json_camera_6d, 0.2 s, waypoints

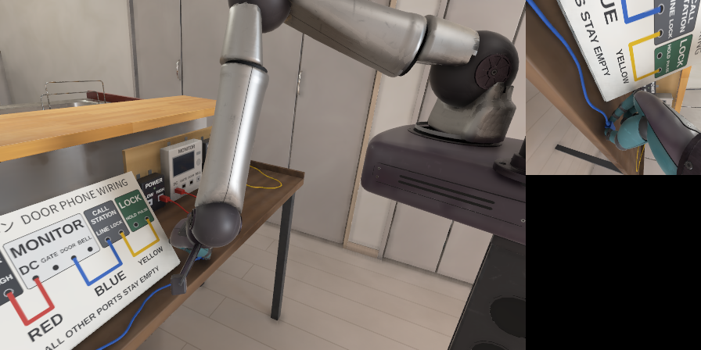R -137 174 674, 21 56 81, -90 -22 38, 3, tips 15 34 124, 16 59 126, 6 44 71, -10 40 63, -21 40 57. Camera 1127, 7 -93 -36
{"arm": {"position": [-0.137, 0.174, 0.674], "rotation": [-0.394, 0.801, -0.451, -0.895, -0.224, 0.385], "gripper": 0.003, "thumb": [0.015, 0.034, 0.124], "index": [0.016, 0.059, 0.126], "middle": [0.006, 0.044, 0.071], "ring": [-0.010, 0.040, 0.063], "little": [-0.021, 0.040, 0.057]}}

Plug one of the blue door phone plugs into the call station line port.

{"arm": {"position": [-0.133, 0.153, 0.670], "rotation": [-0.379, 0.805, -0.457, -0.903, -0.214, 0.372], "gripper": 0.000, "thumb": [0.016, 0.043, 0.121], "index": [0.018, 0.048, 0.122], "middle": [0.006, 0.044, 0.069], "ring": [-0.010, 0.040, 0.061], "little": [-0.021, 0.040, 0.055]}}
